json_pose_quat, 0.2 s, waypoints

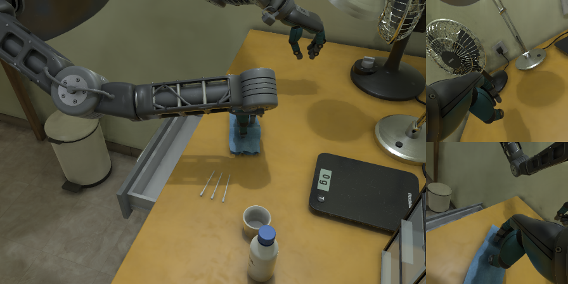R 601 -39 921, -1 0 -100, -46 89 1, 32, tips 15 23 125, 21 70 125, 4 71 125, -12 71 122. L 671 185 1027, 9 13 -99, -86 -50 -14, 15, tips 15 -32 124, 21 -62 125, 4 -62 125, -12 -62 122. Base. Camera 865 -679 1561, -34 62 -71, 88 48 0
{"right": {"position": [0.601, -0.039, 0.921], "rotation": [0.004, 0.238, -0.971, -0.002], "gripper": 0.032, "thumb": [0.015, 0.023, 0.125], "index": [0.021, 0.070, 0.125], "middle": [0.004, 0.071, 0.125], "ring": [-0.012, 0.071, 0.122]}, "left": {"position": [0.671, 0.185, 1.027], "rotation": [0.078, -0.865, 0.496, -0.006], "gripper": 0.015, "thumb": [0.015, -0.032, 0.124], "index": [0.021, -0.062, 0.125], "middle": [0.004, -0.062, 0.125], "ring": [-0.012, -0.062, 0.122]}, "base": [0.000, 0.000, 0.000]}

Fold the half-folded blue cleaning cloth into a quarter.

{"right": {"position": [0.601, -0.039, 0.913]}, "left": {"middle": [0.004, -0.062, 0.126]}}
